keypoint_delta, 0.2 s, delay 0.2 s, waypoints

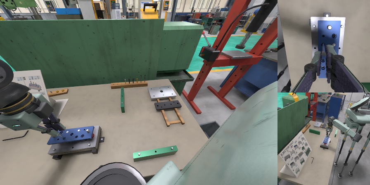R -306 333 157, 0 100 2, -15 -2 99, 8. Base. Camera 503, 0 67 74, 100 0 0

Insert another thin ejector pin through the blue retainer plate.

R501500501499500503500501494 B500500500
